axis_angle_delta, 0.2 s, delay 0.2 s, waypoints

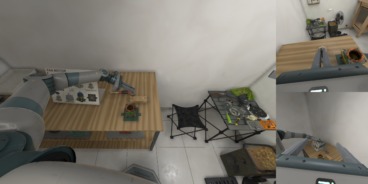R 443 -311 1435, 35 93 -7, 89 -36 -27, 128. L 674 214 994, 21 -78 -59, -97 -26 0, 7. Base. Head 16 49. Camera 131 21 1644, 62 17 -76, 27 -96 0

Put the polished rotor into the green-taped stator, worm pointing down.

right position: -0.1 0.0 0.0; rotation: -0.08 -1.00 0.03 0.1
left position: -2.8 -0.5 9.0; rotation: -0.85 0.15 -0.50 0.1; gripper: 0.0
base: 0.0 0.0 0.0
head: 0.1 0.0
